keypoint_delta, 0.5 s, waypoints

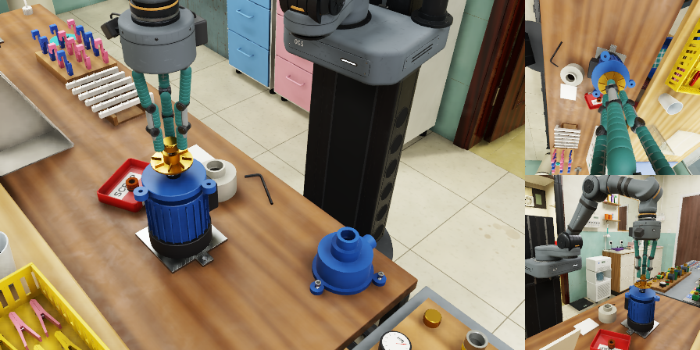R -138 507 695, 0 100 0, 17 0 -99, 24. Base. Camera 732, 1 64 77, 100 -1 0

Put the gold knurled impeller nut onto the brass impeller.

R500500500501500495499500506 B500500500
